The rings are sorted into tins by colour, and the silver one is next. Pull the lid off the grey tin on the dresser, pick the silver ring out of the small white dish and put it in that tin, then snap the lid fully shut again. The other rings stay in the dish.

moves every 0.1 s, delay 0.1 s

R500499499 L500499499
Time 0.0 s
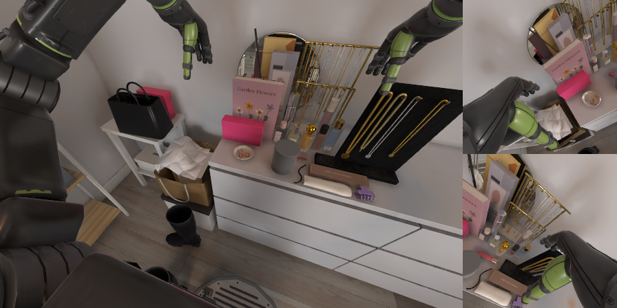C546 R588539351499600500534500594096t515488623i521606624m504606625r487607622l472604602e611530269 L482539368499600500466500406096t515512623i521394624m504394625r487393622l472396602e413530319

R496501500 L504502497500499498500
R489505501 L510508495500497494500
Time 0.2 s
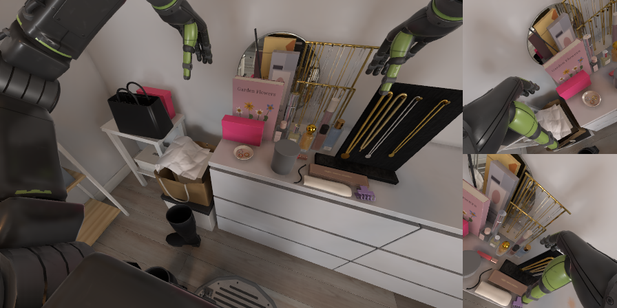C546 R588539351499600500534500594096t515488623i521606624m504606625r487607622l472604602e610530269 L482539368500600500467500406096t515512623i521394624m504394625r487393622l472396602e413530320

R482511503 L516515493500496489500
R475515505 L520520491500494485500
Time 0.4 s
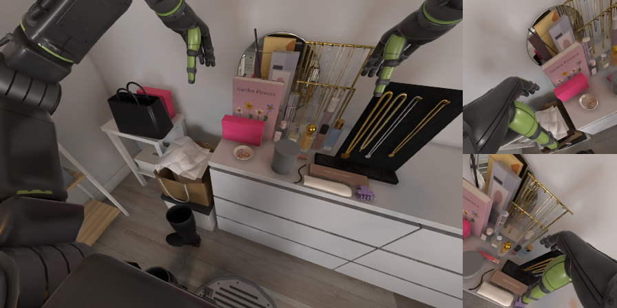C546 R585541352499600500534500594096t515488623i521606624m504606625r487607622l472604602e610530270 L485542367506600500469502405096t515512623i521394624m504394625r487393622l472396602e412532320

R472517505 L523523490499493483500
R472518505 L524525490499493482500
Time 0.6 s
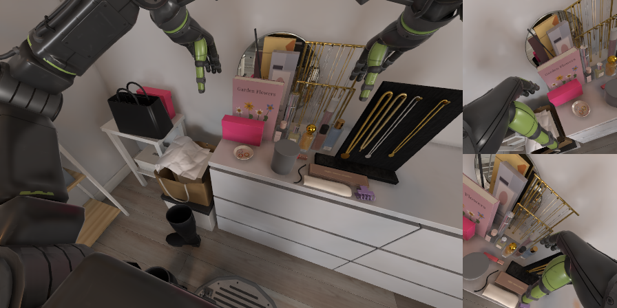C546 R579545353500600500534500594096t515488623i521606624m504606625r487607622l472604602e608531272 L490547365518598501474505404096t515512623i521394624m504394625r487393622l472396602e410535320

R473519505 L524525490500493482500
R474521505 L524525491500493482500
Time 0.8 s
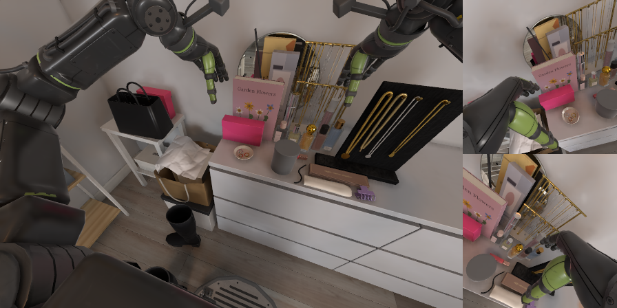C546 R573549355500600500534500594096t515488623i521606624m504606625r487607622l472604602e607532274 L496552363531595501480508402096t515512623i521394624m504394625r487393622l472396602e409539319

R475523505 L525526491500493482500
R477523504 L524527491500493483500
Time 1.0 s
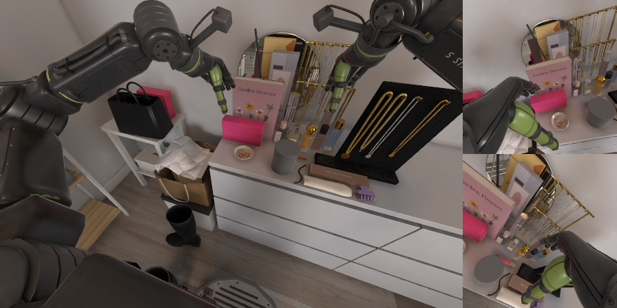C546 R568554356500600500534500594096t515488623i521606624m504606625r487607622l472604602e604534277 L502558361543590503486510401096t515512623i521394624m504394625r487393622l472396602e407544319

R478525504 L524528491499493483500e500518501
R479526504 L524528492499493482500e501519502
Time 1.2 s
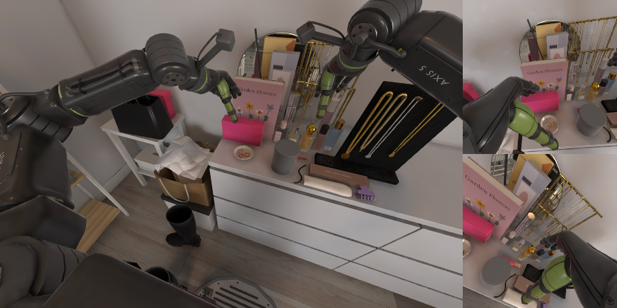C546 R562559357500600500534500594096t515488623i521606624m504606625r487607622l472604602e602536279 L507564359554584505493511401096t515512623i521394624m504394625r487393622l472396602e406548319

R482527503 L523529493500493482500
R484528502 L523530493500493482500
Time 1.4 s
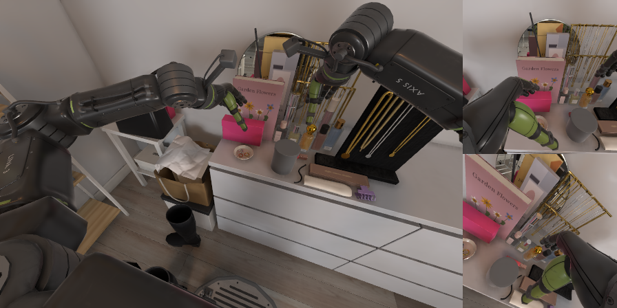C546 R558565359500600500534500594096t515488623i521606624m504606625r487607622l472604602e600539281 L513570358565576508499511401096t515512623i521394624m504394625r487393622l472396602e407552319

R486530502 L523530493500493483500
R488531502 L523531494500493483500
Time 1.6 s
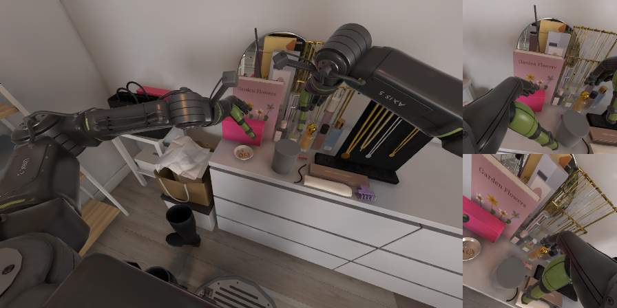C546 R554572359500600500534500594096t515488623i521606624m504606625r487607622l472604602e599541283 L518576356574566511506510401096t515512623i521394624m504394625r487393622l472396602e408558320

R491532501 L522531496499493482500
R494533500 L522532496499493482500
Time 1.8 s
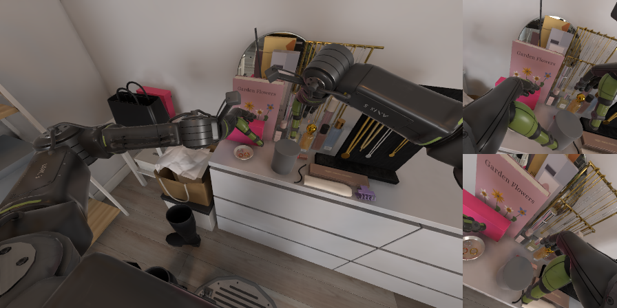C546 R552579360500600500534500594096t515488623i521606624m504606625r487607622l472604602e598545284 L523583355581557514512508401096t515512623i521394624m504394625r487393622l472396602e411566321

R496528499 L520533498500492482500e518544494
R499520498 L519534498500492482500e519547489
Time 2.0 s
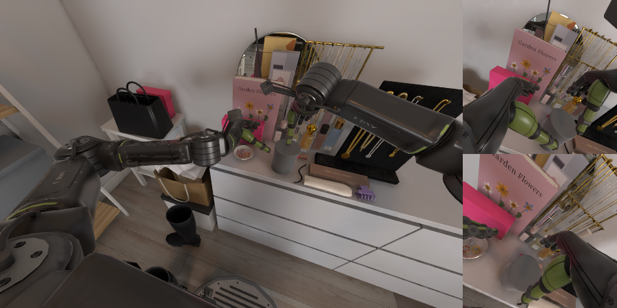C546 R551586360500600500534500594096t515488623i521606624m504606625r487607622l472604602e598548284 L528590355587545518518505402096t515512623i521394624m504394625r487393622l472396602e414575320

R500511499501499500500 L516529499500494485500e517548484
L511522499501496489500e514542481
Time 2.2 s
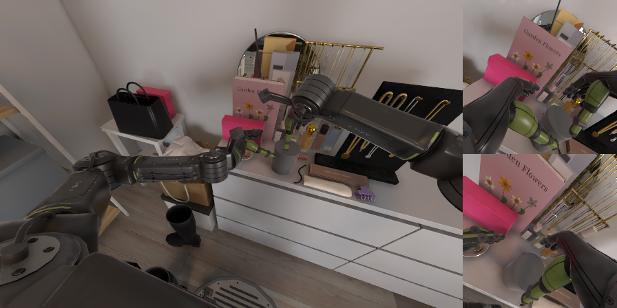C546 R550591360500600500534500594096t515488623i521606624m504606625r487607622l472604602e598551284 L532597355591534522523501403096t515512623i521394624m504394625r487393622l472396602e418586318

R501499498500500500500 L506512500501497494500e509527486
hold
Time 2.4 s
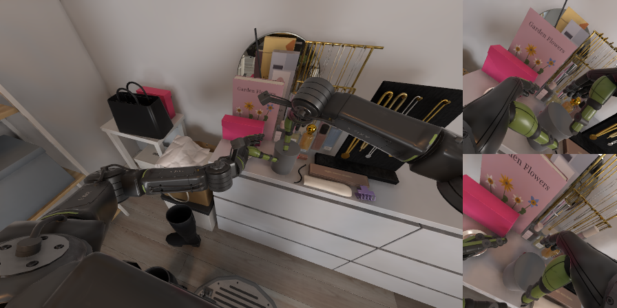C546 R550591361500600500533500594096t515488623i521606624m504606625r487607622l472604602e598552284 L534601355593527525526500403096t515512623i521394624m504394625r487393622l472396602e421595314

L500500499
hold
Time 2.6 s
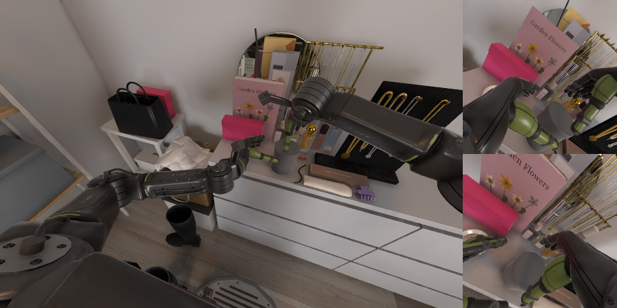C546 R550591360500600500533500594096t515488623i521606624m504606625r487607622l472604602e598552284 L534601355593526526527500404096t515512623i521394624m504394625r487393622l472396602e422598312

L500499499
R500499499
hold
L501497499
R500498498
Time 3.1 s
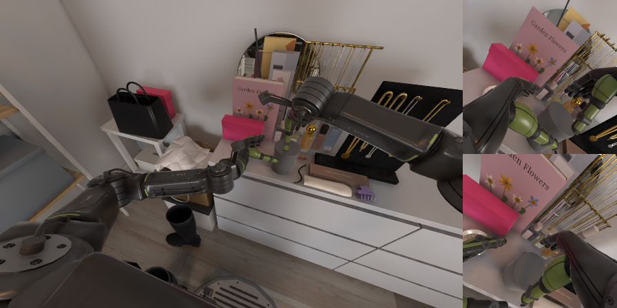C546 R550591360500600500533500594096t515488623i521606624m504606625r487607622l472604602e598552284 L534601355593526526527500404096t515512623i521394624m504394625r487393622l472396602e422598312

hold
hold
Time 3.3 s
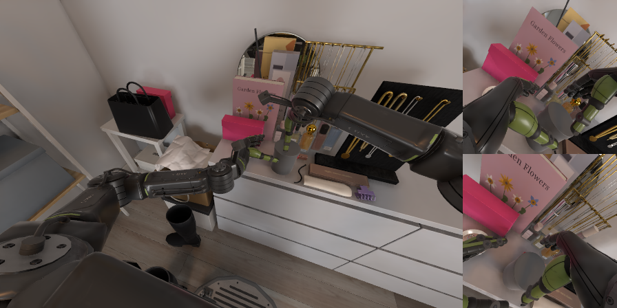C546 R550591360500600500533500594096t515488623i521606624m504606625r487607622l472604602e598552284 L535601355593526526527500404096t515512623i521394624m504394625r487393622l472396602e422598312

R501500499 L502500499
R502505499 L509506499e510511496
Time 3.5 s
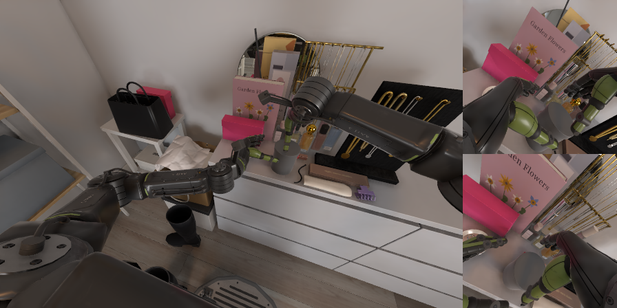C546 R550591360500600500533500594096t515488623i521606624m504606625r487607622l472604602e598552284 L535601355593526526527500404096t515512623i521394624m504394625r487393622l472396602e422598312

R503511498 L517513499e519520492
R503514498 L523518501
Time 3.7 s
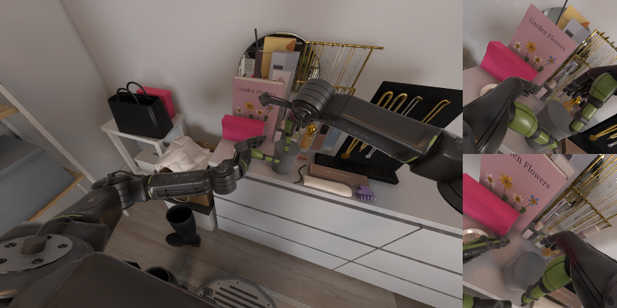C546 R551593360500600500533500594096t515488623i521606624m504606625r487607622l472604602e598552284 L537603355593526526527500404096t515512623i521394624m504394625r487393622l472396602e424600312

R502515499 L527518503e528519493
R501516499 L528518504e531520491
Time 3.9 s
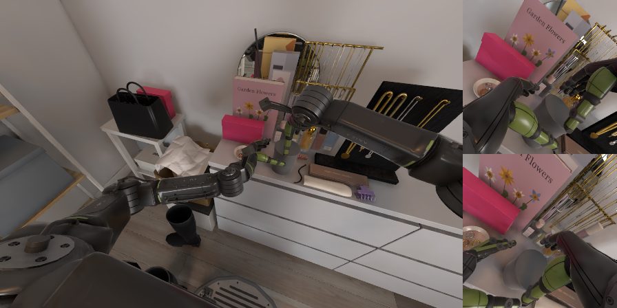C546 R551596360500600500533500594096t515488623i521606624m504606625r487607622l472604602e599554284 L543607356593526526527500404096t515512623i521394624m504394625r487393622l472396602e429604310

R501515498 L526516505
R500511498 L520511504
